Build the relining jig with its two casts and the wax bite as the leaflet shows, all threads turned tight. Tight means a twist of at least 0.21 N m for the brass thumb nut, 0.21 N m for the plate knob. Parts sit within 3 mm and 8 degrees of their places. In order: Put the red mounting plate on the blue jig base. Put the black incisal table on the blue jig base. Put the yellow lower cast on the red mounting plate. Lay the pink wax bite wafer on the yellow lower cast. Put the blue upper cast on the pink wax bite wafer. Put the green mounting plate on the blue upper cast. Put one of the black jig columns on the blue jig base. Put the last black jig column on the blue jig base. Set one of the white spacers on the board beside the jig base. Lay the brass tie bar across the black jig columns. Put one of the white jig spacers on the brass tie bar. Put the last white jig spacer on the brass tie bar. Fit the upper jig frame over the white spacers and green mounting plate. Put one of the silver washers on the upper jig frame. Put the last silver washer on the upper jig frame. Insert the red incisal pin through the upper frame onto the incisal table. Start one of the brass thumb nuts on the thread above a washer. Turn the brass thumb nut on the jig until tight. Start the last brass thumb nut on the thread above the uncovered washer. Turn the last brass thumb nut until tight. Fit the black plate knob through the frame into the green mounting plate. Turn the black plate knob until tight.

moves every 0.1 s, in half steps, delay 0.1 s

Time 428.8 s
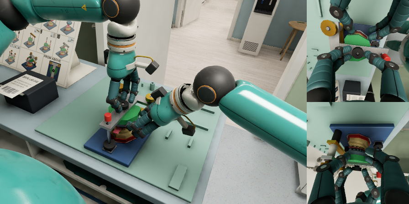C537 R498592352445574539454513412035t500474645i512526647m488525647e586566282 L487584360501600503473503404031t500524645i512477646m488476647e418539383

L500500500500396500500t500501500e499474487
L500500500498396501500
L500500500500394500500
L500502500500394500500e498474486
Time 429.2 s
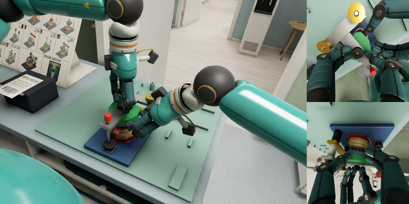C537 R498592352445574539454513412035t500474645i512526647m488525647e586566282 L488584360499600503548503412032t500525645i512476646m488476647e418534381

L503500501500396500500
L501500502500396500500
L500500500500396500500e494476485
L500500500500396500500
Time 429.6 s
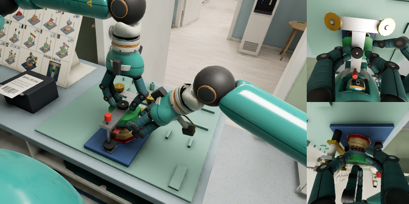C537 R498592352445574539454513412035t500474645i512526647m488525647e586566282 L488584360497600501596503471033t500526645i512476646m488476647e417529378

L500500500500394500500
L499500503500396500500e491474484
L499500503500396500500
L500498500500396500500e493490494
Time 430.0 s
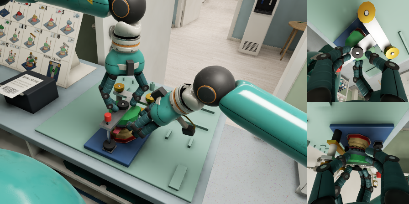C537 R498592352445574539454513412035t500474645i512526647m488525647e586566282 L488584360498600499589503546033t500526645i512476646m488476647e416524375

L500500500500396500500
L498502501498396501500e491502504
L498500501499396498500e491502504
L498500501500396500500e491504504
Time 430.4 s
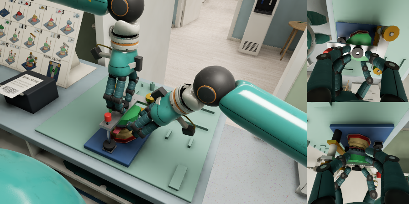C537 R498592352445574539454513412035t500474645i512526647m488525647e586566282 L487584360499600497531503595033t500526645i512476646m488476647e415522374

L498500501500394500500
L499500498500396500500e494498500
L499498498500396500500
L500500500498396501500
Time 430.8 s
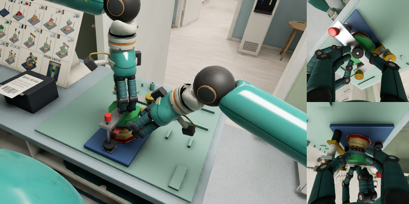C537 R498592352445574539454513412035t500474645i512526647m488525647e586566282 L487584360502600498456503590033t500526645i512476646m488476647e413522374

L500500500500406500500
L499500498500422500500
L499500498500452500500
hold
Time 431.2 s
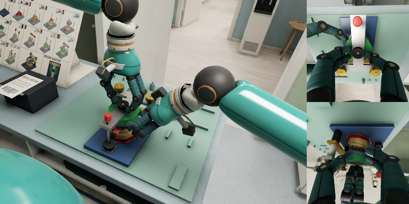C537 R498592352445574539454513412035t500474645i512526647m488525647e586566282 L487584360503600499409503542033t500526645i512476646m488476647e412518370

hold
hold
L498500501498500501500t500492500i500504500m500505500
L499500503498498501500t500491500
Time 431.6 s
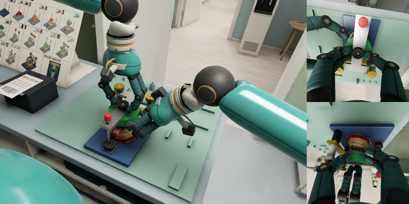C537 R498592352445574539454513412035t500474645i512526647m488525647e586566282 L487584360503600499406503535032t500525645i512476646m488476647e412517370

Lt500496500i500504500m500505500
L502500499500504500500t500502500i500504500m500505500
L502500499500512500500i500504501m500501500
L500500500500524500500i500504501
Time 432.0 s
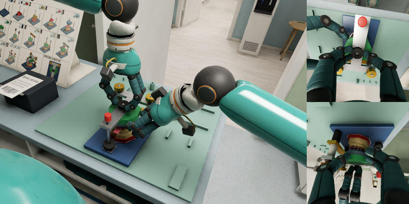C537 R498592352445574539454513412035t500473645i512526647m488525647e586566282 L487584360503600499407503536024t500522646i512481646m488481647e412517370

L501500502499556498500t500492498i500503499m500505498
L501500502499590498500t500479492i500513494m500516494
L501500502500604500500t500470485i500521490m500523490
L502500499500606500500e509524516
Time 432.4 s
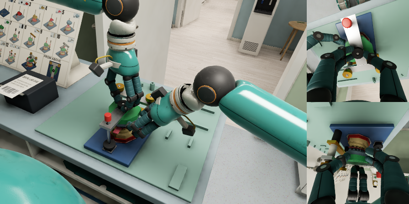C537 R498592352445574539454513412035t500473645i512526647m488525647e586566282 L487584360502600497434504575019t500520645i512483646m488483646e412521373

L502500499500606500500t500472486i500521491m500522490
L502498499499608498500t500471485i500522490m500524489
L502498499499606498500t500469483i500524489m500526488
L502498499500606500500
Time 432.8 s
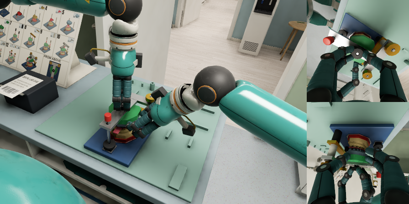C537 R498592352445574539454513412035t500473645i512526647m488525647e586566282 L487584360500600496507504600018t500519644i512484646m488484646e414527377

L501498497502606499500e513520510
L501498497501608497500
Rt500500501 L501498497499608498500
L501498497500606500500
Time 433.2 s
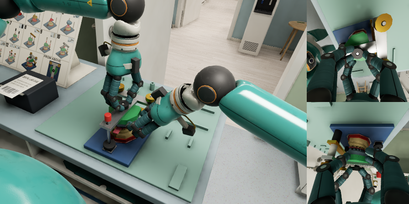C537 R498592352445574539454513412035t500474645i512526647m488525647e586566282 L487584360498600498576503565018t500519644i512484646m488484646e417532380

L501498497500606500500e511516506
L501498497499608498500
L501498497499608498500
L499498498501606497500
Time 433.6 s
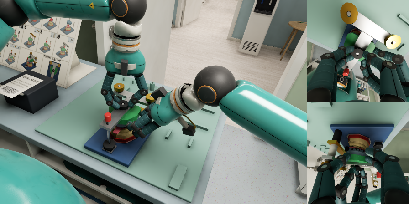C537 R498592352445574539454513412035t500474646i512526647m488525647e586566282 L488585360497600499600503493018t500519644i512484646m488484646e419537382

L499498498501606497500
L499498498500606500500e507518506
Rt500500499 L499500498500606500500e499496498
L499498498499604498500
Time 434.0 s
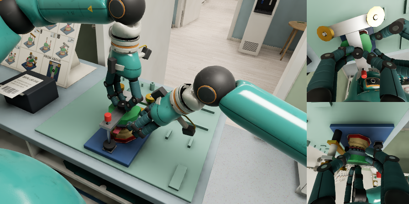C537 R498592352445574539454513412035t500473646i512526647m488525647e586566282 L487585360498600502565503424018t500518644i512484646m488484646e421542384

L499498498499596498500e497506503
L500498500500582500500e497506503
L500498500500550500500
hold
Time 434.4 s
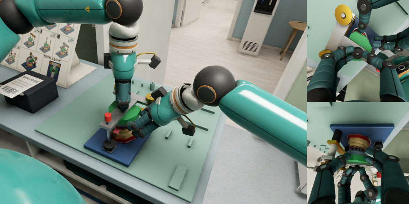C537 R498592352445574539454513412035t500474645i512526647m488525647e586566282 L487585360499600503507503400018t500519644i512484646m488484646e420542384

hold
hold
L500500500499540498500e500500500
L500500500499572498500e496502502
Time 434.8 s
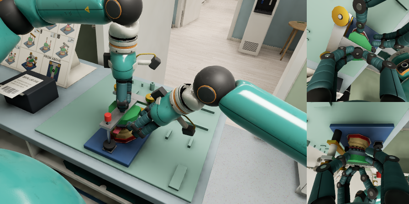C537 R498592352445574539454513412035t500474645i512526647m488525647e586566282 L487585360500600503501503400018t500519644i512484646m488484646e420543384

L500498500500554500500
L502498499500522500500
Rt500499501
hold
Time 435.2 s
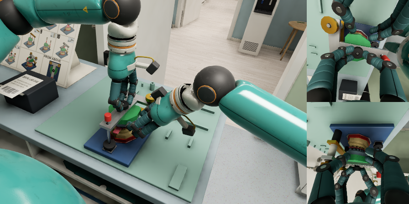C537 R498592352445574539454513412035t500473645i512526647m488525647e586566282 L487585360501600503470503405017t500519644i512484646m488485646e419543385

R502500499 Lt500476489i500519492m500519492
R513502495 L502500499t500492497i500507498m500507498
R525500488497500499500 Lt500501500i500499500m500499500
R536496481496500495500t500501500 Lt500502500i500498500m500498500
R536490477494500491500 Lt500502500i500497500m500497500
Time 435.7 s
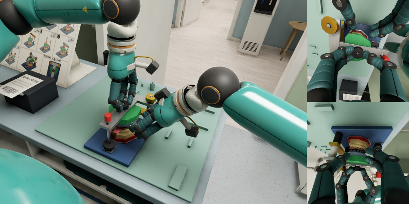C537 R501592351445574539454512412036t500472646i512526647m488525647e587566279 L487584360501600503470503405020t500520645i512482646m488484646e419543385

R534480473490500485500 Lt500503500i500497500m500496500
R531472470483500479500 L502498499t500509500i500491500m500489500
R530466468479500476500 L502484499t500507500m500488500
R530466468481498475500 L496470500m500491500e497480493
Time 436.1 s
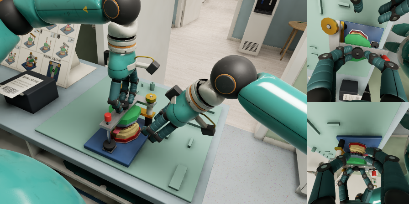C537 R508589345453582533455510411035t500473646i512526647m488525647e587561276 L487584360501600503469503405030t500525645i512478646m488478646e419543385

R530468468481498475500 L474468500m500497500e468464491
R527470470481500475500 L447474498498500501500e444464495
R521476476485500480500 L419486496m500501500e424484503
R513482484490500485500 L397500496497500503500e406502508
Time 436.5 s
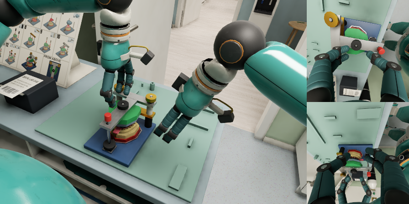C537 R515582337469593520458506410035t500473646i512526647m488525647e585555279 L482578359501600502469503405041t500529645i512472646m488470646e414537383

R507492491 L389514498e396512505
L391522497e394516500
L396532495497500503500e396522495
L403538494e400522487
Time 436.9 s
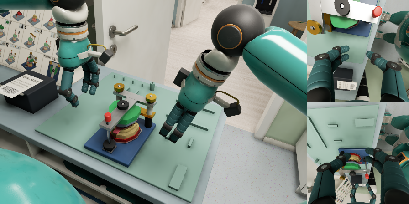C537 R517580335476596516458505409035t500473646i512526647m488525647e584553281 L459580358500600501469501405041t500529645i512472646m488471646e392539384

L426536498
L452526498
L478514498
hold
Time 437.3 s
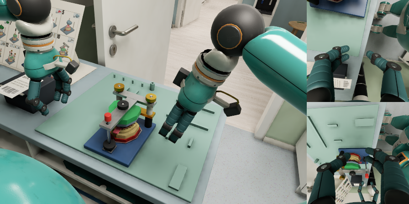C537 R517580335476596516458505409035t500473646i512526647m488525647e584553281 L443588357499600500469500405041t500529645i512472646m488471646e374543381

hold
hold
hold
hold
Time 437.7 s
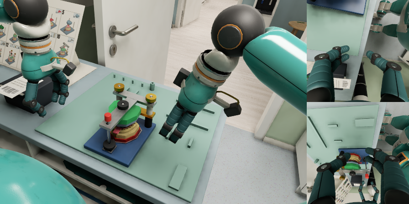C537 R517580335476596516458505409035t500473646i512526647m488525647e584553281 L442588357499600500469500405041t500529645i512472646m488471646e374543381

hold
hold
hold
hold
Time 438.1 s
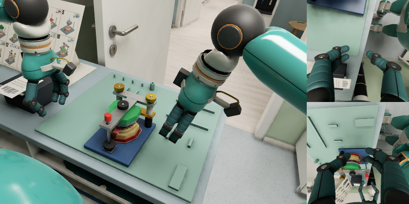C537 R517580335476596516458505409035t500473646i512526647m488525647e584553281 L442588357499600500469499405041t500529645i512472646m488471646e374543381

done
